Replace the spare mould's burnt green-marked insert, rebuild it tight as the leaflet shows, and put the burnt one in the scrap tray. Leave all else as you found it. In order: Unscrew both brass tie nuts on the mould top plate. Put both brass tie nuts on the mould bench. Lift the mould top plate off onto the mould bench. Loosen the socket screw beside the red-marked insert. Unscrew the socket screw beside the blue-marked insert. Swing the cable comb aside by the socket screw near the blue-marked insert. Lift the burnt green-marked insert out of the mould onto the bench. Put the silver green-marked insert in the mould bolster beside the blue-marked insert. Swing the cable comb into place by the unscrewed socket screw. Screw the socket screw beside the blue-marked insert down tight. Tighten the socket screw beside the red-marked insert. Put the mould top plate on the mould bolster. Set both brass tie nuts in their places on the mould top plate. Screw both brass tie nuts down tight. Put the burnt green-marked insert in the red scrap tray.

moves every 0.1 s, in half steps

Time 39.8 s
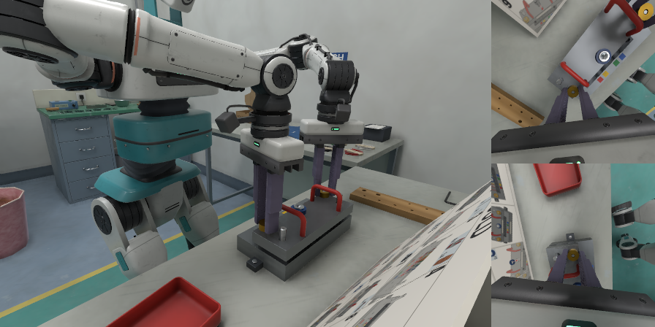C519 R511570357500600500445500583027e442487331 L549570393500600500401500486025e546486466

R500500498500398500500 L500500500500398500500e496488493
R500500498500398500500 L502500500500398500500
R500500498500398500500 L502500500500398500500
R500500498500398500500e498500500 L502500500500398500500e495486495
R500500498500398500500 L502500500500396500500
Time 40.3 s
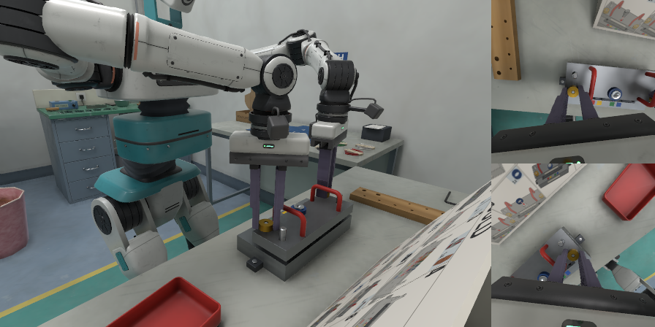C519 R511570357500600500400500502027e442489331 L549570393500600500456500410025e544483465

R500500498500398500500 L502500500500398500500
R500500500500398500500 L502500500500398500500e493484494
R500500498500398500500 L502500500500398500500
R500498498500398500500 L502500500500398500500
R500498498498398500500e500498500 L502500500500398500500e493484496
